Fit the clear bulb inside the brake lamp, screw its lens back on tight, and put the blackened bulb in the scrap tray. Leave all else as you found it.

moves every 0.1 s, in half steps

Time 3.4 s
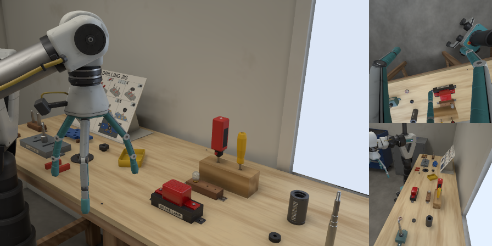C519 R452589406500600500488500599175t500404700i583548700m417548700e381553369

R498496504
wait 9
R499492502
R498482504e494482499
R498466504e494470499
R497448503e494456499
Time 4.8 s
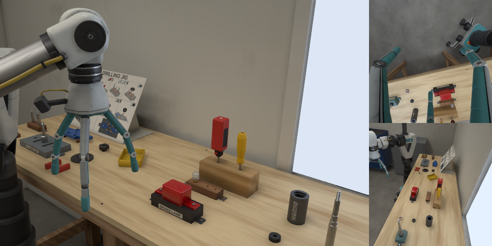C519 R452587406500600500488500599175t500404700i583548700m417548700e381552370

R497434503e499452502
R498424504e500440500
R500428504e497436501
R500434504e494434499
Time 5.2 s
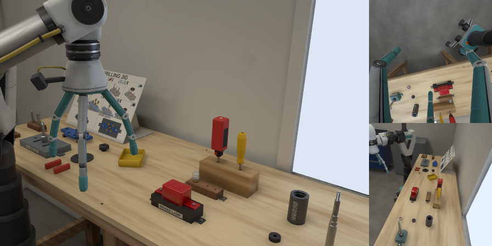C519 R452576406500600500488500599175t500404700i583548700m417548700e382544370

R498440504e492438499
R499446502e490444498
R499450502e490448498
R497452501e490450498
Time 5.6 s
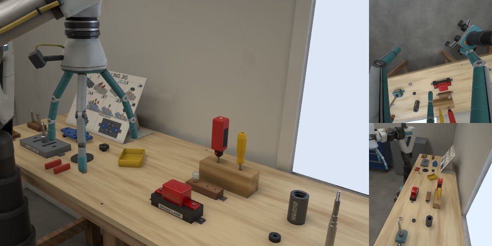C519 R452568406500600500488500599175t500404700i583548700m417548700e382535370

R497452503e490450498
R498450504e492448499
R498448504e492448499
R498448504e492448499
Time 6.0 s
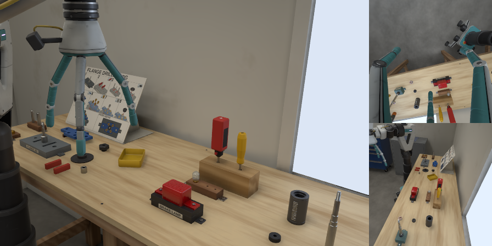C519 R452560406500600500488500599175t500404700i583548700m417548700e382527370

R498454504e492452499
R497464503e486452498
Re486466496
hold
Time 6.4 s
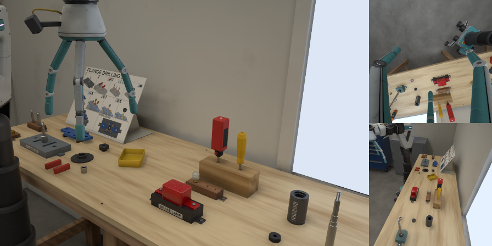C519 R452554406500600500488500599175t500404700i583548700m417548700e382520370

hold
hold
hold
R498496504
R500498511503496499500
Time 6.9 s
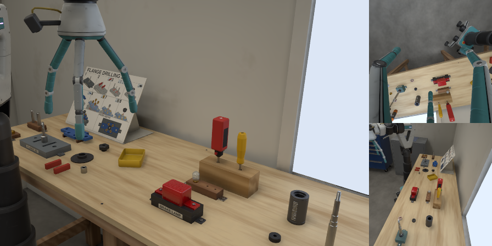C519 R452554406500600500488500599175t500404700i583548700m417548700e381520370

R501502522507492499500
R503504538512484499500
R505508554517478496500
R506508570521470496500
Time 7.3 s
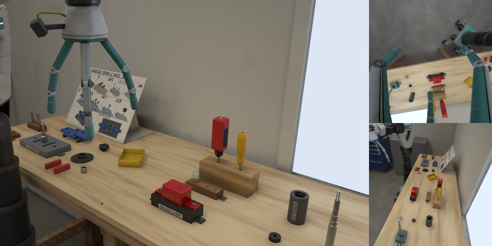C519 R453555412501600507479494598175t500404700i583548700m417548700e382520370

R506510586528464495500
R505508603536460494500
R502506619543456492500
R498500634548452490500
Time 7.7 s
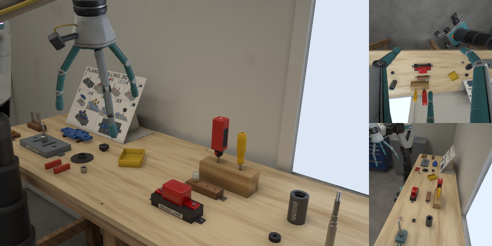C519 R455557430500597526457477587175t500404700i583548700m417548700e384522371

R495492646555450489500
R491480655563450486500
R488466663570452485500e504514502
R485450664575456483500
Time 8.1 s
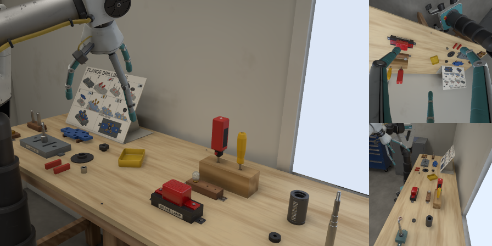C519 R453553457495583556434456560175t500404700i583548700m417548700e387526372

R485434664582462483500
R490420657586470483500e505524504
R500406644590480485500e504530506
R514396628592490486500e502530505
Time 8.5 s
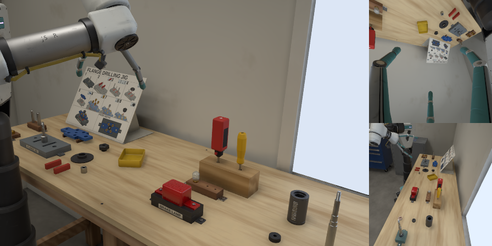C519 R452538483489549586421443523175t500404700i583548700m417548700e389531373

R531392608591504487500e503534508
R554396587588516493500e501538507
R579410565583528499500e502542510
R601432544575540509500e500540509
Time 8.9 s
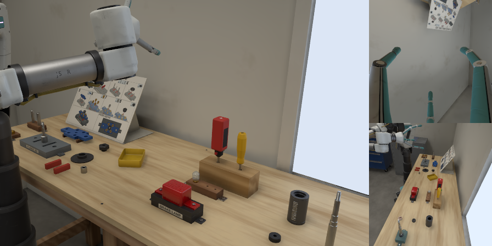C519 R461519498498504600420440501175t500404700i583548700m417548700e391537375

R621462527563550517500e499538508
R634496513549556528500e499534508
R640528505536556538500e504532511
R634554502523552547500e509522510
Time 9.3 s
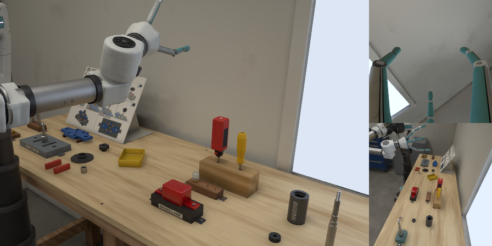C519 R485516500528479594430428504175t500404700i583548700m417548700e393543377

R622570505512546553500e514508508
R606574512500538559500e521492507
R584570517492530558500e528476506
R567564521485524555500
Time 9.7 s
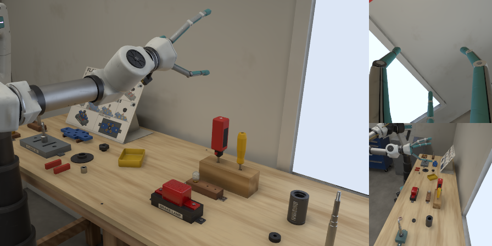C519 R504529500551490586457411515175t500404700i583548700m417548700e397544379

R550562524474520545500e534458506
R536564527460514532500e539454511
R521572531444506519500e546450516
R504580535427494507500e550452520
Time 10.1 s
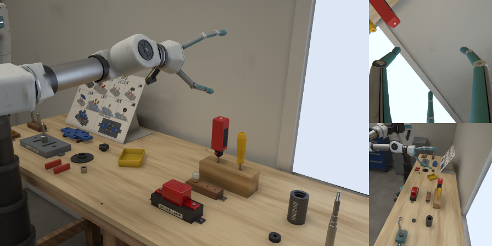C519 R511542504556518581475411537175t500404700i583548700m417548700e404538382

R493582532415484495500e553450523
R479576528409470488500e557450529
R468568519407460483500e554446530
R458558510409452484500
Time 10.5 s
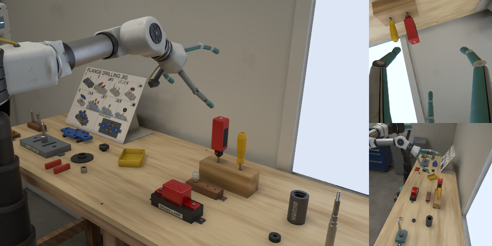C519 R508557507547552571461440570175t500404700i583548700m417548700e413531386

R450548500413446484500
R442538492419440486500
R440530482424436489500e537448529
R436520476427434492500e535442529
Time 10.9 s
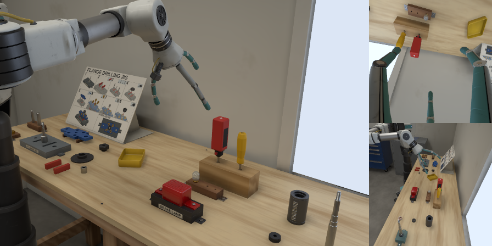C519 R498566504531578555434476571175t500404700i583548700m417548700e420523392

R437512468433434494500
R437504464437436499500e526444526
R441496461443438501500e522448525
R444490458448440504500e518448523
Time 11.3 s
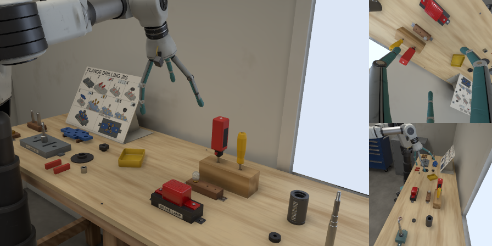C519 R488568497517593534412498548175t500404700i583548700m417548700e425514396

R446484459452442505500e516456522
R450482459458446506500e513458521
R456480461462452507500e510462517
R461478463468458508500e505464513
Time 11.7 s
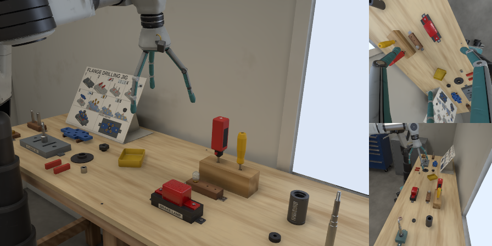C519 R479566489506599515402503519175t500404700i583548700m417548700e428507400

R466478468473464508500e505470513
R473478473477470507500e502472510
R477482479481476505500
R483486484485482504500
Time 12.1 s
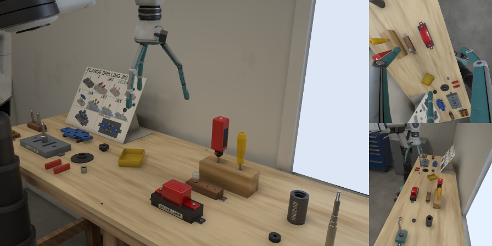C519 R475563483501600503400501502175t500404700i583548700m417548700e429501402

R487490490490488502500
hold
hold
hold
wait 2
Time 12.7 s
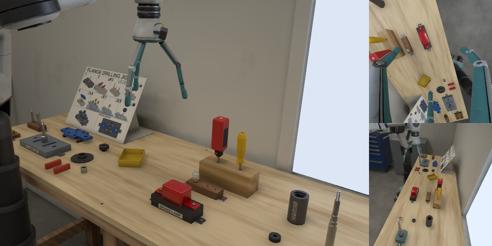C519 R474562482500600500400500498175t500404700i583548700m417548700e429500403

hold
R494496504
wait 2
R496496505
hold
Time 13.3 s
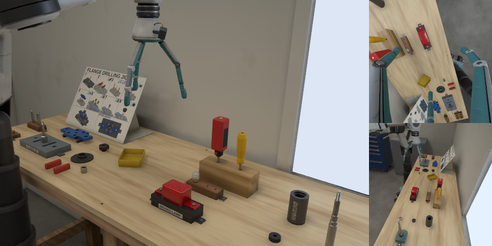C519 R473562482500600500400500498175t500404700i583548700m417548700e429500403

hold
hold
R504502521500492500500t500504500i497498500m503498500
R509508539500486500500t500509500i492495500m508495500
R513512554499482502500t500512500i490494500m510494500
